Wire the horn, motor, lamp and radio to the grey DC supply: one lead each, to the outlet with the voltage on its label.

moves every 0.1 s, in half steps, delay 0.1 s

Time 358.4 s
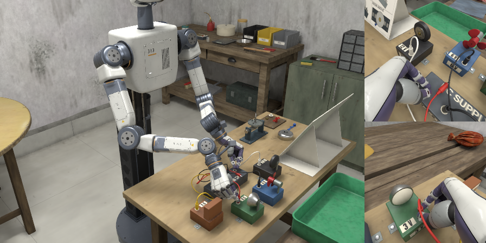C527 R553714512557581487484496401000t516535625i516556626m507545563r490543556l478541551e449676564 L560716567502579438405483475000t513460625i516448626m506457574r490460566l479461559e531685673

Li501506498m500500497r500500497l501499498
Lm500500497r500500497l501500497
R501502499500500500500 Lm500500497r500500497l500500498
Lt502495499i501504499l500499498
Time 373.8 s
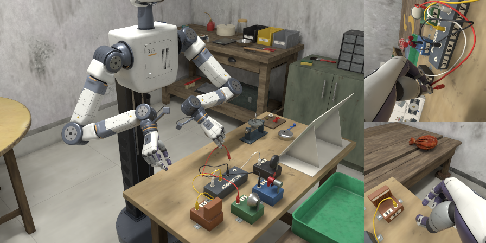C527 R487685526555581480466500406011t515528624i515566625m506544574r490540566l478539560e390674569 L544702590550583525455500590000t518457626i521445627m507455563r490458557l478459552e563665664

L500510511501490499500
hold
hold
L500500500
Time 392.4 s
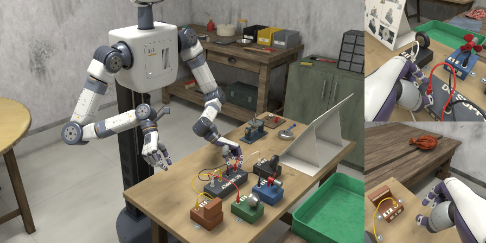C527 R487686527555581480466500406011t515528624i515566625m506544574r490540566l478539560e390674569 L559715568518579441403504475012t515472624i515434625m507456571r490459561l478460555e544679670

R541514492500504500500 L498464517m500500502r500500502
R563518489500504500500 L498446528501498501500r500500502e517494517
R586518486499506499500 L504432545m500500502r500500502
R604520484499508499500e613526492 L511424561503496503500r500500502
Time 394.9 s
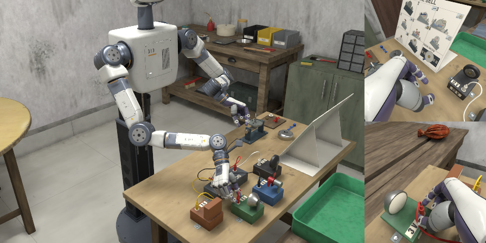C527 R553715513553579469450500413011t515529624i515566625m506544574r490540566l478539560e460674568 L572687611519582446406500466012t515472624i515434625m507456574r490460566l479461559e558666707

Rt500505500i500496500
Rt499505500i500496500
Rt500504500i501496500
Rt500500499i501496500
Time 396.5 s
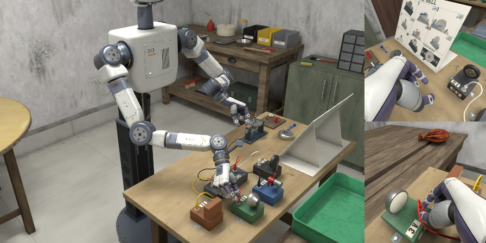C527 R553715513552578466450495413000t516537624i516558625m507544567r490541559l479540553e460674569 L572686612519582446406500466012t515472624i515434625m507456574r490460566l479461559e558666707

R499518499496500504500m500500497r499501498
R499518496
R498518496500500503500
hold
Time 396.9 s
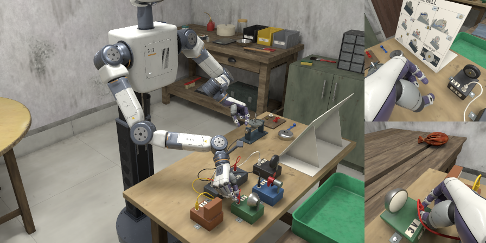C527 R553716513551578463450492414000t516537624i516558625m507544563r490542556l478541551e461674569 L572686612519582446406500466012t515472624i515434625m507456574r490460566l479461559e558666707

hold
R498510496504500501500
R497504494507500498500
R498500493508500497500
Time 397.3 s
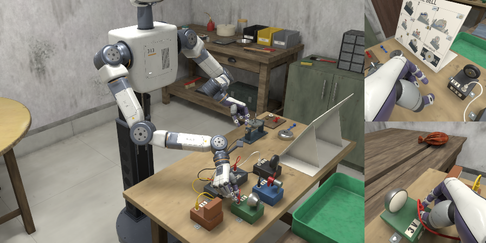C527 R553716513551578464450493414000t516537624i516558625m507544563r490542556l478541551e461674569 L572687612519582446406500466012t515472624i515434625m507456574r490460566l479461559e558666707

R500496494507500496500
R499496496
hold
hold
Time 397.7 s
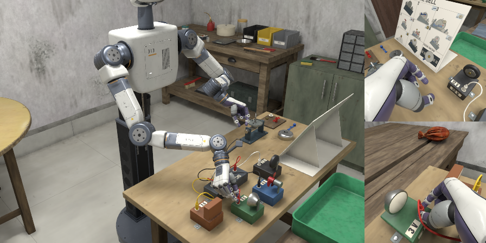C527 R553715513553578467450498413000t515537624i516558625m507544563r490542556l478541551e460674569 L572687611519582446406500466012t515472624i515434625m507456574r490460566l479461559e558666707

Rm500501500r500501500
Rt502516494i503485494m500500502r500500501l500500501
Rt501502498i501497498m500499507r500499505l501498505
Rt500493500i499506500m500499510r500497506
Rt500492500i499508500r500499507l501498506
Rt500492500i498508500m499500505
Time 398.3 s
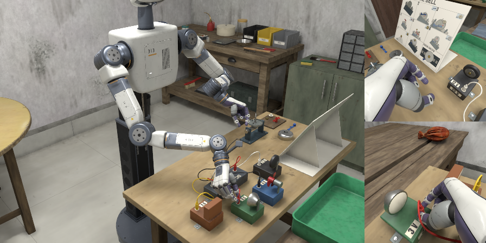C527 R553715513553578467450498413002t515534624i516559625m507543569r490540561l479539555e460674569 L572687611519582446406500466012t515472624i515434625m507456574r490460566l479461559e558666707

Rt500495500i499503500r500501503l500500503
Rt500499500r500500502
hold
R497490503
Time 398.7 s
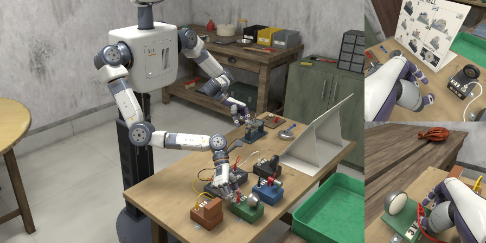C527 R553715512553578467450497413012t515527624i515566625m506543574r490540566l479539560e460674569 L572687611519582446406500466012t515472624i515434625m507456574r490460566l479461559e558666707

R490476507
R483460512
R475446515501498501500e470508488
R462432519501496501500e459510485
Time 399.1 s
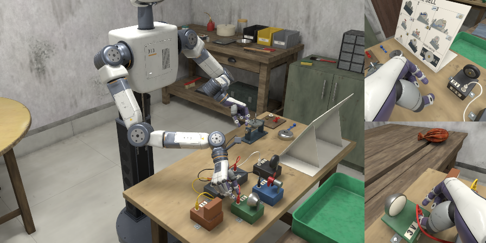C527 R551710514553578467450498413011t515528624i515566625m506543574r490540566l479539560e457675569 L572687611519582446406500466012t515472624i515434625m507456574r490460566l479461559e558666707

R449426521501494501500e449512487
R437432522501494501500e440514490
R424440521501494501500e433512489
R414456520503494503500e423512490
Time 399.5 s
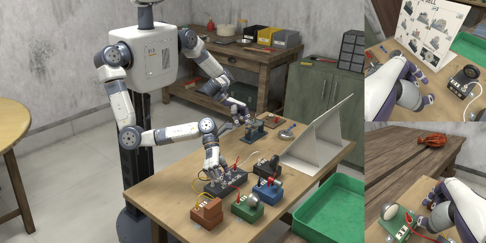C527 R542696518553579470453498412012t515528624i515566625m506543574r490540566l479539560e448678566 L572687611519582446406500466012t515472624i515434625m507456574r490460566l479461559e558666707

R408468517503494503500e415512493
R403482515501494501500e405510495
R400492512501494501500e397504498
R400500512501492501500e392498499
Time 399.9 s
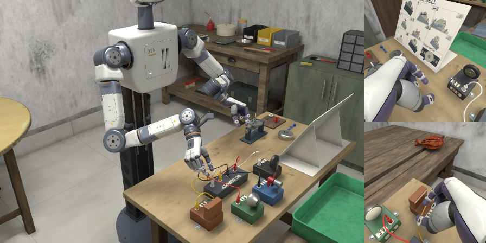C527 R524689522554580473457499410012t515528624i515566625m506543574r490540566l479539560e431680564 L572687611519582446406499466012t515472624i515434625m507456574r490460566l479461559e558666707

R400502512503492503500e391490504
R400500512503494503500e390484505
R403498512501494501500e391476504
R414494512501494501500e401472502
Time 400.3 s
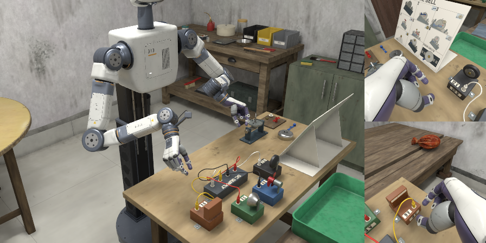C527 R504689524554581477461499408012t515528624i515566625m506543574r490540566l479539560e409678565 L572687611519582446406500466012t515472624i515434625m507456574r490460566l479461559e558666707

R428490511501494501500e418468502
R448488508
R466490506501498501500
R483494503
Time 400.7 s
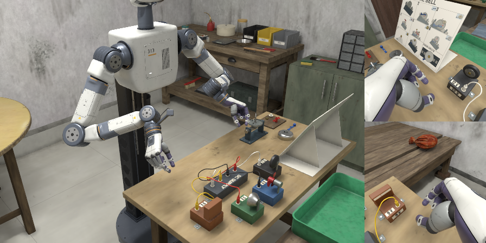C527 R489687526554582480465500406012t515528624i515566625m506543574r490540566l479539560e392673565 L572686611519582446406500466012t515472624i515434625m507456574r490460566l479461559e558666707

R494498500
hold
hold
hold
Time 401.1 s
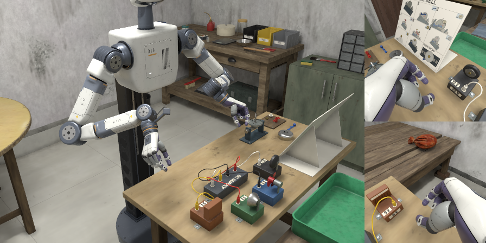C527 R486687527554582480465500406012t515528624i515566625m506543574r490540566l479539560e389671565 L572687611519582446406500466012t515472624i515434625m507456574r490460566l479461559e558666707

hold
hold
hold
hold
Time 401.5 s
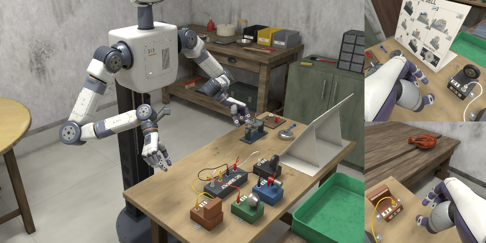C527 R486687527554582480465500406012t515528624i515566625m506543574r490540566l479539560e390671565 L572687611519582446406500466012t515472624i515434625m507456574r490460566l479461559e558666707

hold
hold
hold
hold
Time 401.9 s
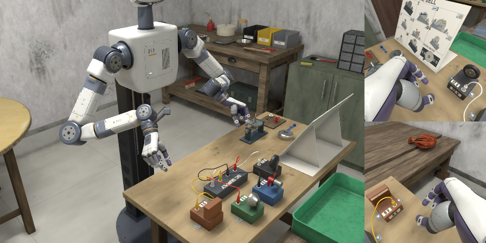C527 R486687527554582480465500406012t515528624i515566625m506543574r490540566l479539560e390671565 L572687611519582446406500466012t515472624i515434625m507456574r490460566l479461559e558666707

done
